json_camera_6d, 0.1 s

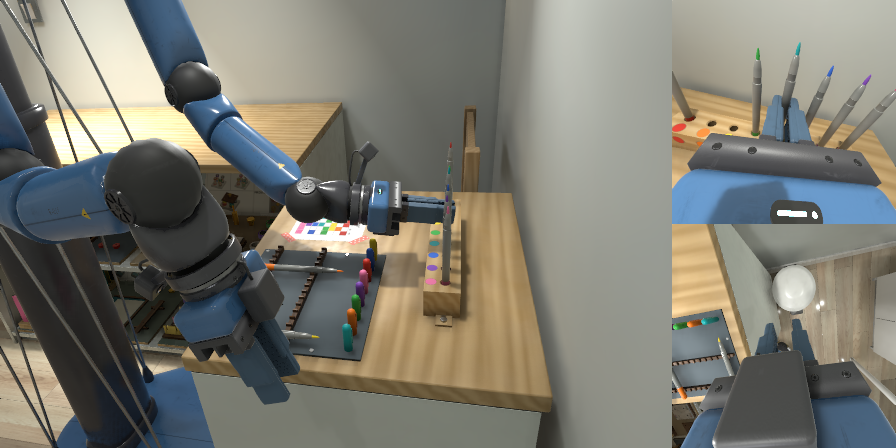R -58 153 484, 41 83 37, -22 49 -84, 24. L 176 -20 771, 99 9 -9, -12 49 -87, 10. Base. Camera 1273, -9 -87 -48
{"right": {"position": [-0.058, 0.153, 0.484], "rotation": [0.885, -0.262, -0.385, -0.222, 0.488, -0.844], "gripper": 0.024}, "left": {"position": [0.176, -0.020, 0.771], "rotation": [0.032, -0.869, -0.494, -0.118, 0.487, -0.865], "gripper": 0.010}, "base": [0.000, 0.000, 0.000]}

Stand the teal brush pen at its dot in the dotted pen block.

{"right": {"position": [-0.058, 0.153, 0.484], "rotation": [0.885, -0.262, -0.385, -0.222, 0.489, -0.844], "gripper": 0.024}, "left": {"position": [0.177, -0.010, 0.777], "rotation": [0.034, -0.869, -0.494, -0.118, 0.488, -0.865], "gripper": 0.000}, "base": [0.000, 0.000, 0.000]}
